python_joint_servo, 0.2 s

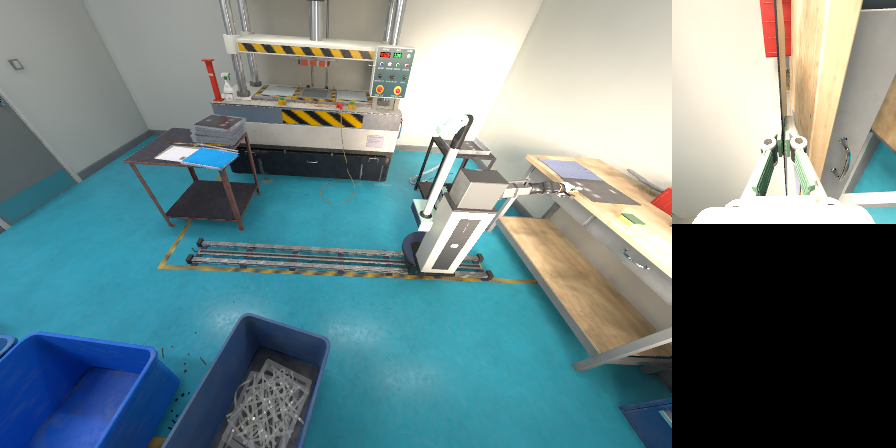R joints 98 105 65 63 34 -19 -123, -17 -790 948, 5 -100 -2, 0 2 -100, 1. Torso joints 312. Base. Camera -1320 864 1744, 72 -2 -69, 2 -100 5
arm.servo_j([1.707, 1.830, 0.065, 0.063, 0.596, -0.333, -2.146])
arm.gripper.move(0.001)
torso.move(0.312)
base.move(0.000, 0.000, 0.000)

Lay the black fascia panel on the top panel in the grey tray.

arm.servo_j([1.591, 1.877, 0.050, 0.047, 0.225, -0.316, -1.786])
arm.gripper.move(0.000)
